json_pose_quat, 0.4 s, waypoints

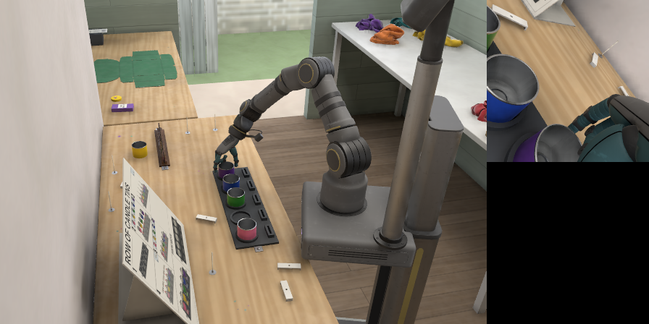R 443 -216 46, -2 0 -100, 84 55 -1, 46, tips 13 -1 105, 13 79 105, 5 36 62. Base. Camera 240 1217 971, 8 -84 -53, -99 -10 1
{"arm": {"position": [0.443, -0.216, 0.046], "rotation": [0.008, -0.474, -0.880, 0.002], "gripper": 0.046, "thumb": [0.013, -0.001, 0.105], "index": [0.013, 0.079, 0.105], "middle": [0.005, 0.036, 0.062]}, "base": [0.000, 0.000, 0.000]}

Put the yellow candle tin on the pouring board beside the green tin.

{"arm": {"position": [0.442, -0.217, 0.093], "middle": [0.005, 0.036, 0.063]}}
